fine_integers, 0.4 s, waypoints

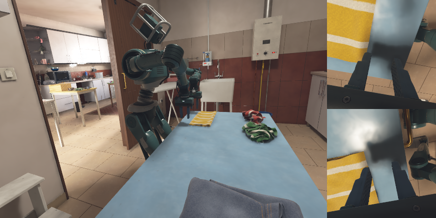R 299 -100 849, 0 0 -100, -100 0 0, 33. L 303 141 848, 0 1 -100, -100 1 0, 33. Base. Camera 592 -1061 1172, -40 88 -25, 91 40 -8
29870,-10009,84901,-22166,22233,-39,3288,30330,14140,84805,-22073,22259,118,3291,0,0,0

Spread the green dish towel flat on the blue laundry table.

29856,-9997,85980,-22207,22284,57,3287,30358,14132,85915,-22070,22256,122,3291,6,0,0
